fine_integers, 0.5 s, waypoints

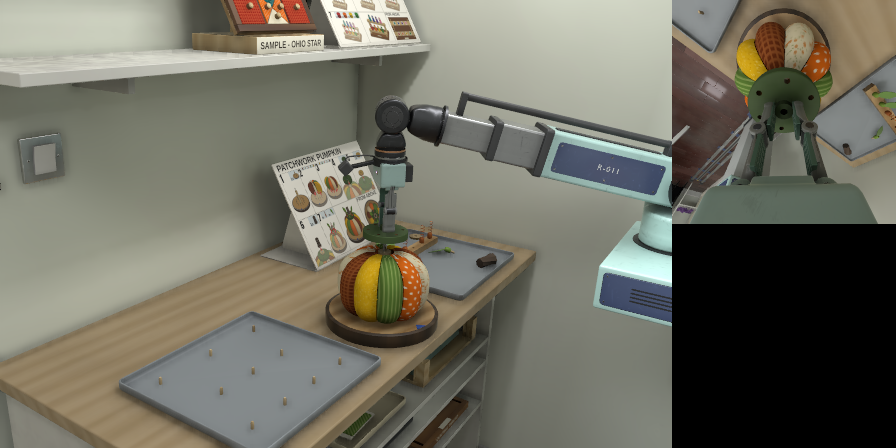R 562 316 230, 0 0 -100, 70 -71 0, 21. Base. Camera -81 1462 661, 53 -79 -32, -82 -56 2
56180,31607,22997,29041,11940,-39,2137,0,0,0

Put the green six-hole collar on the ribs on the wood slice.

56178,31603,21486,29042,11939,-28,6,-17,3,0
